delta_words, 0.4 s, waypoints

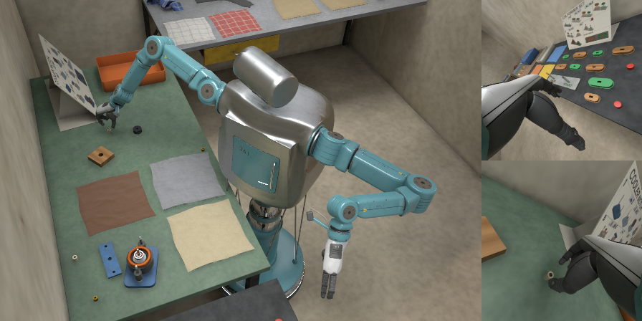R -554 1459 1557, 0 100 -1, -95 0 30, 21, tips 15 22 124, 15 73 125, 7 43 74. L 291 1229 683, 0 100 0, 12 0 99, 96, tips 15 12 123, 21 -106 124, 4 -106 125. Base. Camera 1512, 2 73 68, 100 -3 0

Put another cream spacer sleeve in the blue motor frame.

R right 1 down 22 away 1 tipaway 0 close 15t501514497i502487497m499500499 L cw 1 B500500500
